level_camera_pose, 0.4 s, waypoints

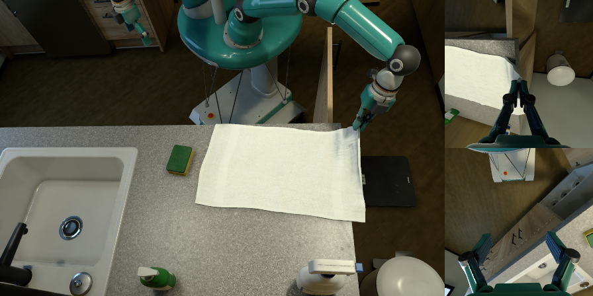R -395 743 877, 0 100 0, 65 0 -76, 96. L 277 864 533, -27 95 -15, 96 25 -15, 3. Camera 1821, -13 86 49, 99 15 0
R401686469500600500565500424096 L569716383473595485596525485003

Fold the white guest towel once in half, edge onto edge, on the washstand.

L553701382472594481596525484000
